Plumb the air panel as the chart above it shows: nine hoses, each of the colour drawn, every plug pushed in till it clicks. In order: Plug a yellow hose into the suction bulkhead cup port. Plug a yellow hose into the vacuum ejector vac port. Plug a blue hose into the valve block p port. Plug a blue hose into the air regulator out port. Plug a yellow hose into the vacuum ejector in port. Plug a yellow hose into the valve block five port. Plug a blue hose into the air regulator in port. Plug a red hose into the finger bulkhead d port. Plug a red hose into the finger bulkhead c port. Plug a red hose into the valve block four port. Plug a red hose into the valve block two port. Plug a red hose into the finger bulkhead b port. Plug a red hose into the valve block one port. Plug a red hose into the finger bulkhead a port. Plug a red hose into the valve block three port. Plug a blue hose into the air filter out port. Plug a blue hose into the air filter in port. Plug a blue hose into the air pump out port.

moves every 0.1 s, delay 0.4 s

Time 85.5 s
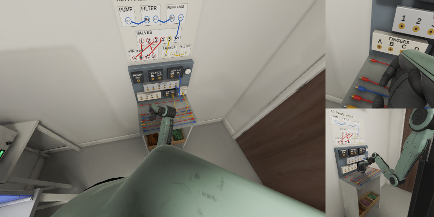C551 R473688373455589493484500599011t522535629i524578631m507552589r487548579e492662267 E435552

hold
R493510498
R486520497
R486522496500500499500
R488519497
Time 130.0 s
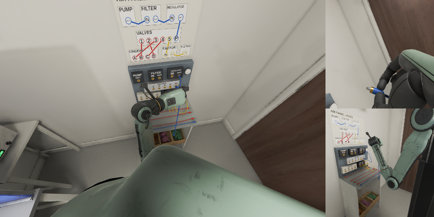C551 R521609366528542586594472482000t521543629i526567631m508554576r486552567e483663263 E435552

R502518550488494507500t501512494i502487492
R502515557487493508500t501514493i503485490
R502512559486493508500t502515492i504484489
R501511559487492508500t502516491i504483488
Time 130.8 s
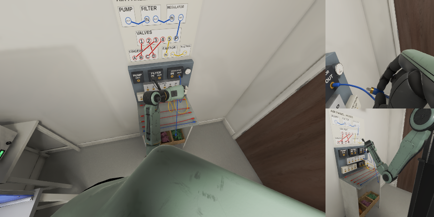C551 R523631399509568573599486501000t520543629i524567631m508554576r486552567e487652290 E435552

R497507525495496504500
R499502511
Rt504517491
R499499499500500500500t504515492i503485490
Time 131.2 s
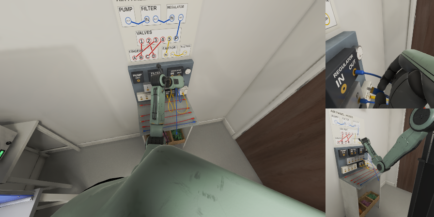C551 R522637420495579561599497511000t520543629i524567632m508554576r486552567e491639306 E435552

Rt503511495i502489494m500500499
Rt502508496i501491495
hold
hold
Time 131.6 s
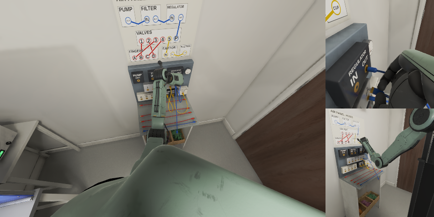C551 R522638425491581558599501514000t521543629i525567632m508554576r486552567e491637309 E435552

Rm500500501
hold
R500500502500499499500
R499502506500498499500
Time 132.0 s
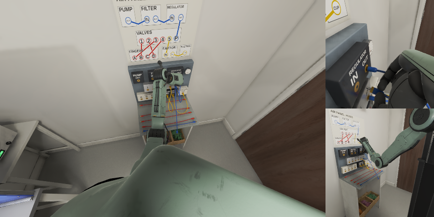C551 R521639425492581558599501514000t521543629i524567632m508554575r486552567e491637309 E435552

R498503509500498499500
R497502510
R497499510501499500500
R498499508
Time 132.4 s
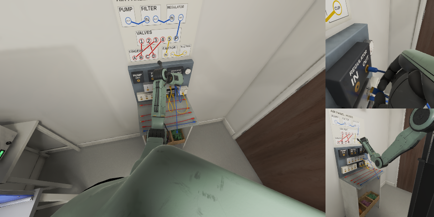C551 R521639426491581558599500515000t521543629i524567632m508554576r486552567e491636309 E435552

R500499504
R499496502
R499494501t502509496
R499493501t502511495i502489494
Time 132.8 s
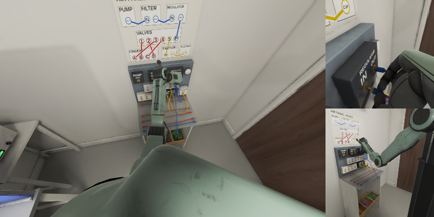C551 R520639430491581558599499517000t521543629i524567632m508554576r486552567e491634311 E435552

R499493502t502513494i503487493
Rt503514493i503486491
Rt503515492i502484490
R498498501500500500500t504517491i501482488
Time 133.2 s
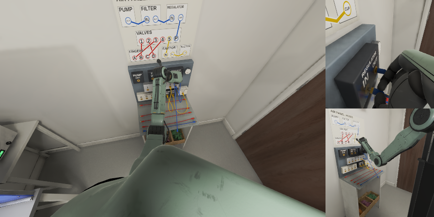C551 R520638430491581558599499517000t521543629i524567632m508554576r486552567e491633312 E435552

hold
hold
hold
Rt505518490i504481487
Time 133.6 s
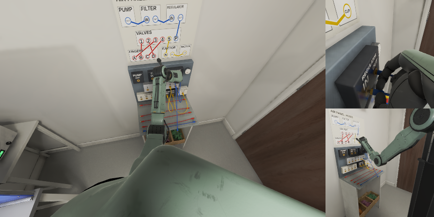C551 R520637431491581558599499516000t520544629i527567633m508554576r486552567e491633313 E435552

R498498502t506523486i505476483
R495497504i505476482
R494497506t506524486i505476482
R495497507
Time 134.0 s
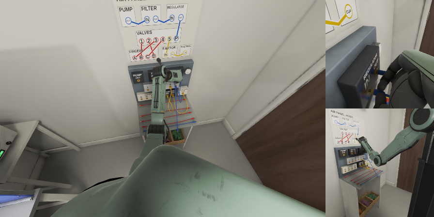C551 R520637431491581558599499516000t520544629i524567633m508554576r486552567e491633313 E435552

R495498506
R495500506
R496499505
R496498505
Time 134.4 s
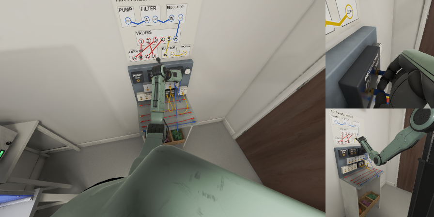C551 R519636432491581558599500516000t519544629i524568633m508554576r486552567e490632314 E435552

hold
hold
R496499506
hold
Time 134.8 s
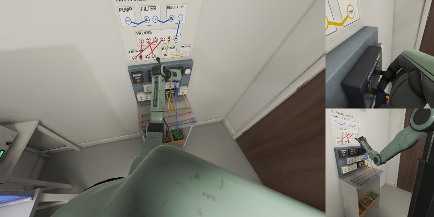C551 R519636433491581558599500516000t519544629i524568633m508554576r486552567e490631315 E435552

R495499506
hold
hold
R498500501t504514493i503484490
R497499501t501503499i501497499
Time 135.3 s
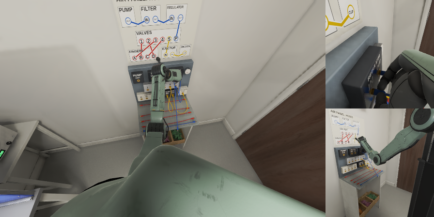C551 R519636433491581558599500516000t519544629i524568633m508554576r486552567e490631315 E435552

Rt499500500i498500500
R496498501t499499500i496501500
R498494498t500498500
R500489495t500497500i500500499
R501484490t500495500i500502498
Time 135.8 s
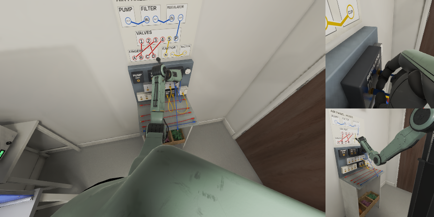C551 R519636433491581558599499516000t519545629i526569633m508554576r486552567e490631314 E435552

R502484487t501494500i499506498m500499505r500498505
R502490491t502496500i500505498m500499507r500499506
Rt502499500i500502499m500500507r500499506
Rt502500500m499500507r500499506
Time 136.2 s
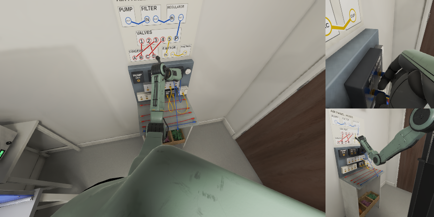C551 R519633431491581558599499516001t519542629i524570633m508554576r486552567e490631314 E435552

Rm499499506r500498505
R499499496t501499500i500501500m500499505r500498505
R492496477498497500500t500497500i499502500m500500502
R483496459495494500500i500502499m500500501
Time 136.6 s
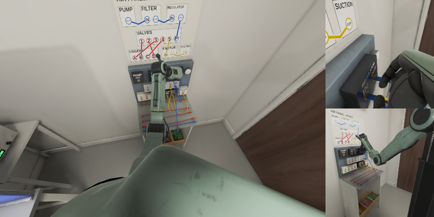C551 R519629428491581558599499516008t521538629i524575631m508553583r486551574e491632314 E435552

R475505460496494499500m500500501
R470517471497496499500
R465530484
R463539493
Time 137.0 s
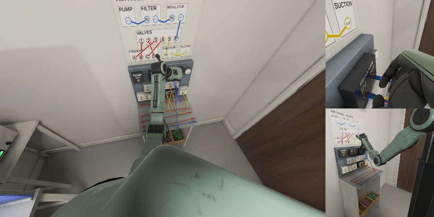C551 R517628421489582556598500519009t522536629i523577631m508553589r486548579e490636309 E435552

R462545498500501501500
R460546501
R460547501501501501500
R461548502501501500500
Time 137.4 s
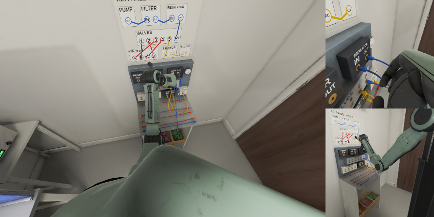C551 R503637411488584553597499524011t522535629i524578630m508552590r486548580e483645300 E435552

R460548502501501500500
R460548502501501501500
R460547501501501501500
R461547501501501500500
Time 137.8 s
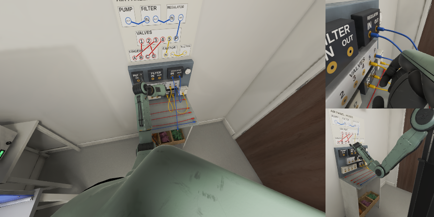C551 R486658411488584554598500522011t522535629i524578630m508552590r486548580e476649293 E435552

R461547502501501500500
R463544502501501501500
R477527501501501501500
hold
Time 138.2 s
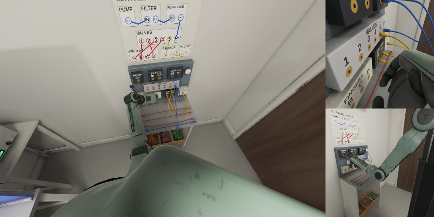C551 R468679413489583555598500520011t522535629i524578630m508552590r486548580e469650290 E435552

hold
R501499499
R500501501
R498506511
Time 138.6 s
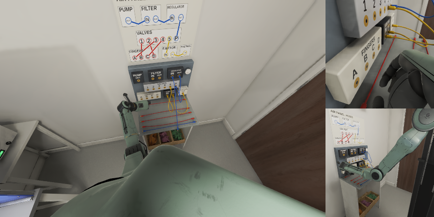C551 R456695413490582556598500519011t522535629i524578630m508552590r486548580e465648292 E435552

R497510521
R496513523
R496513522
R497512518
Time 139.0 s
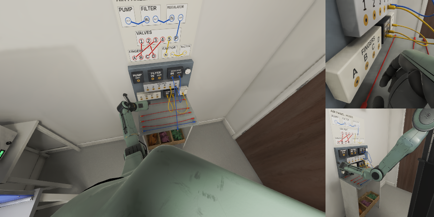C551 R456695414489582556598500519011t522535629i524578630m508552590r486548580e464646294 E435552

R498512513
R499512508
R500512504
R501509496
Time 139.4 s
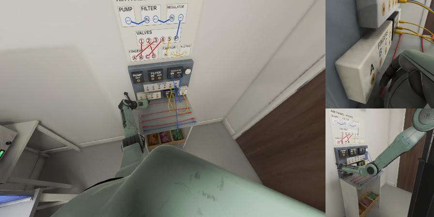C551 R454700424489582556598500519011t522535629i524578630m508552590r486548580e460636305 E435552

R502503487
R504501481
R505501479
R504501479r501500500
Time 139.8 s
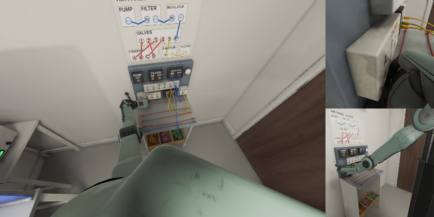C551 R454706427489582556598500519011t522535629i524578630m508552590r486548580e459631310 E435552

R504501479
R504501479
R504501479
R503496484
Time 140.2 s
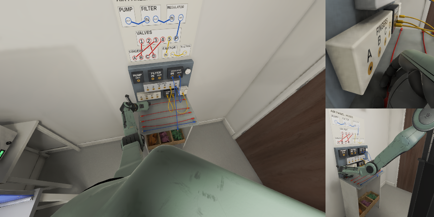C551 R455706419489582556598500519011t522535629i524578630m508552590r486548580e463643299 E435552

R501485494
R499481501
R499489502
R500497500
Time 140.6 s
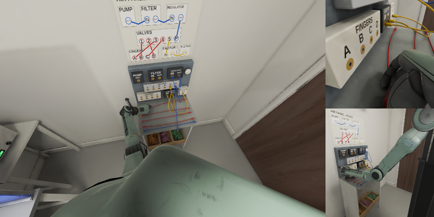C551 R457706411489582556598500519011t522535629i524578630m508552590r487548579e466650289 E435552

hold
hold
R505495496498490499500
R510489492497480498500
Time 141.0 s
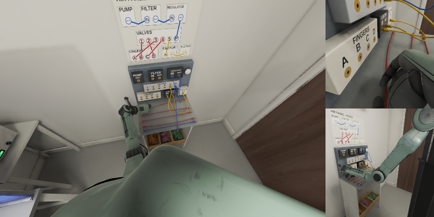C551 R457700410489582556598500519011t522535629i524578630m508552590r487548579e466650289 E435552

R513486489497476498500
R512487491497476498500
R510490494498475499500
R509492496498475499500
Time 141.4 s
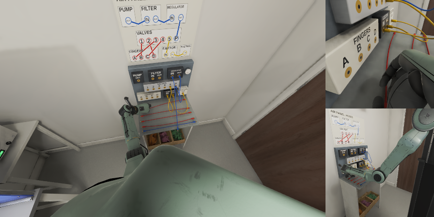C551 R458699409484583553596500529011t522535629i524578630m508552590r487548579e470654283 E435552

R509495497499475498500
R507497499499475498500
R506498501499475499500
R505499504499475499500
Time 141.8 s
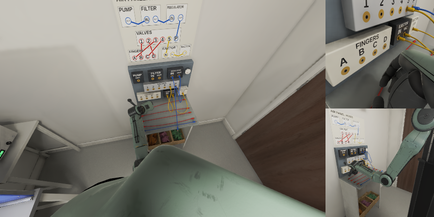C551 R462694405469586540579500562011t522535629i524578630m508552590r487548579e478658276 E435552

R504502505500474499500
R504503505500474499500
R504503505499474499500
R503503506499473499500
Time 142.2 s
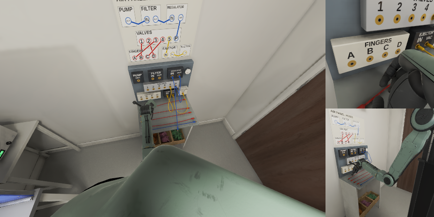C551 R465693404459588525550499587011t522535629i524578630m508552590r487548579e484658278 E435552

R503503506499473499500
R503504506499473499500
R503504505499474499500
R502502503500482500500
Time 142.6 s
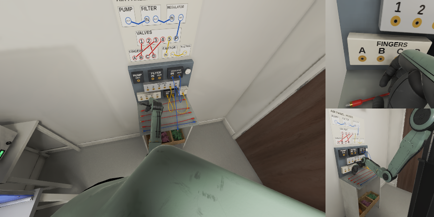C551 R466694406454589506512499599011t522535629i524578630m508552590r487548579e489653288 E435552

R501500501500493500500
hold
hold
hold
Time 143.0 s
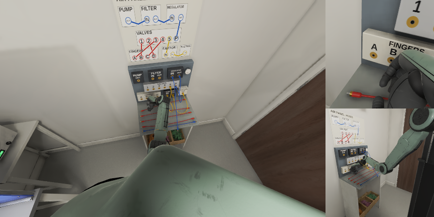C551 R467695407456589488474500596011t522535629i524578630m508552590r487548579e494644301 E435552

hold
R489508499500497500500
R478516497499495500500
R474519497499494500500
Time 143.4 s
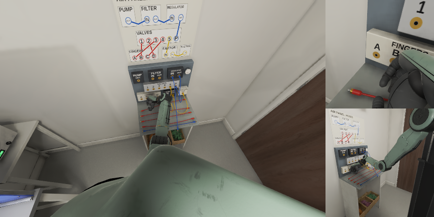C551 R467695407457589487471500596011t522535629i524578630m508552590r487548579e495643302 E435552

R476518498500495500500
R484515498501497500500
R491513498
R495509498
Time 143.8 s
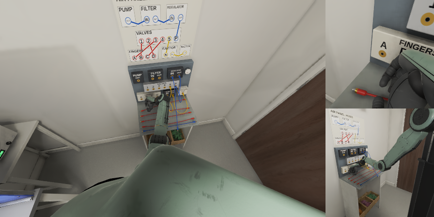C551 R461700406457589484466501594011t522535629i524578630m508552590r487548579e492641304 E435552

R496507498500500500500
hold
hold
Rt500500501
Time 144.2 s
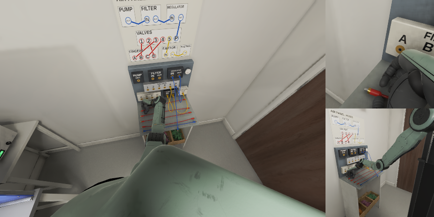C551 R455706406458589482462500592011t522535629i524578630m508552590r487548579e490641305 E435552

hold
Rt500501501i500499500
Rt500504501i500496501
hold
Ri500495500
Rt499502500i500495500
Ri501495500
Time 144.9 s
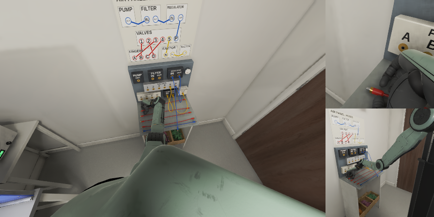C551 R454707406458589482462500592010t523536628i524577630m508552590r487548579e490640305 E435552

Rt499502500i501495500
Rt499503500i500495500
Ri500498500
Rt500504498i501496497m500500498r499500499
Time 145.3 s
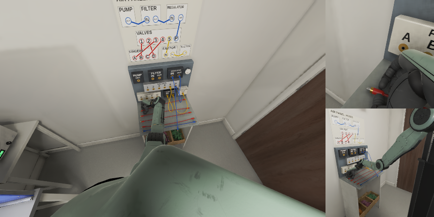C551 R454707406458589483462500592003t523539628i524571631m508552590r487548579e490640305 E435552

Rt501510495i502491494m500499496r499500497
R500500498t501514493i503486492r500500496
R500495496m500500496
R501488494t501513495i503487494m500500496r500500497
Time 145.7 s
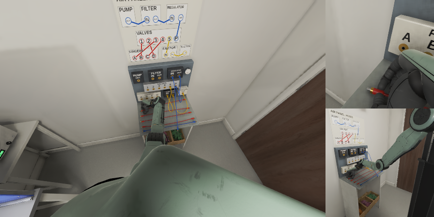C551 R454707406458589483462500592000t523541628i525568631m508552590r487548579e490641305 E435552

R502482492t501509497i502491496m500500496r500500497
R502478490t500507497i498493496m500500496r500500497
R502479490t502509495i496492495m500500496r500501497
R501487494t502511494i500491494m500500496r500501497
